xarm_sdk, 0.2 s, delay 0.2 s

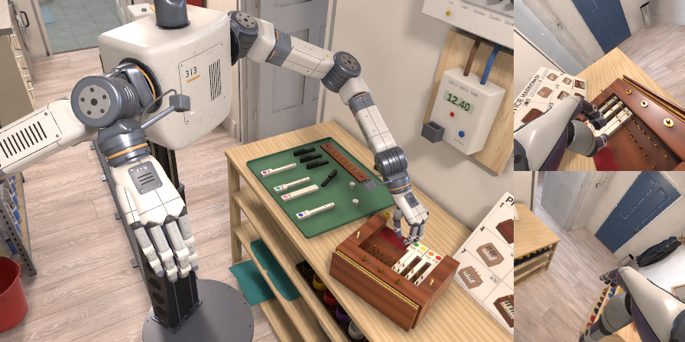R 391 -411 577, 0 0 -100, 94 -34 0, 96, tips 15 -12 123, 21 106 124, 4 106 125, -13 107 122, -28 104 102. L 633 224 164, 3 -5 -100, -93 37 -5, 13, tips 15 -33 124, 24 -60 126, 7 -61 126, -10 -40 65, -21 -39 59. Base. Camera 741 -711 1056, -43 66 -61, 84 55 0
right.set_servo_cartesian([390.8, -410.6, 576.8, -179.9, 0.0, 70.1])
right.set_gripper_position(850)
right.move_thumb(15.0, -12.0, 123.1)
right.move_index(21.1, 105.7, 124.2)
right.move_middle(4.0, 106.3, 125.3)
right.move_ring(-12.5, 106.7, 121.6)
right.move_little(-28.1, 104.4, 102.2)
left.set_servo_cartesian([632.9, 224.1, 163.6, -177.4, -1.9, -111.9])
left.set_gripper_position(113)
left.move_thumb(14.8, -32.9, 124.1)
left.move_index(23.5, -60.3, 125.6)
left.move_middle(6.6, -61.0, 125.5)
left.move_ring(-9.9, -40.4, 64.9)
left.move_little(-21.4, -38.9, 58.9)
base.move(0.0, 0.0, 0.0)

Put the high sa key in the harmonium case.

right.set_servo_cartesian([390.4, -410.3, 577.1, -180.0, 0.0, 70.1])
left.set_servo_cartesian([571.0, 243.8, 189.0, -177.9, -2.2, -138.5])
left.set_gripper_position(111)
left.move_thumb(14.9, -32.9, 124.1)
left.move_index(24.0, -60.3, 125.6)
left.move_middle(6.7, -61.2, 125.5)
left.move_ring(-10.0, -40.4, 65.6)
left.move_little(-21.1, -38.9, 59.1)
